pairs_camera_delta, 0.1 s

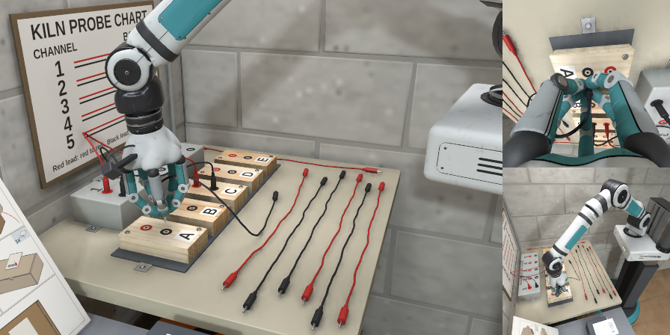R -154 69 851, 12 90 42, -16 -41 90, 6, tips 0 -11 145, 13 -7 144, 5 12 145, -6 7 144, -8 -3 143. Base. Camera 468, 0 -93 -38

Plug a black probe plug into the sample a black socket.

position x=+0 y=+0 z=+0 rotation rx=+0.0 ry=+0.0 rz=+0.1 grip=-6 thumb thumb_x=+0 thumb_y=+8 thumb_z=-5 index index_x=-10 index_y=+6 index_z=-7 middle middle_x=-6 middle_y=-13 middle_z=-8 ring ring_x=+7 ring_y=-9 ring_z=-7 little little_x=+10 little_y=+4 little_z=-6 | base forward=+0 left=+0 turn_left=+0.0
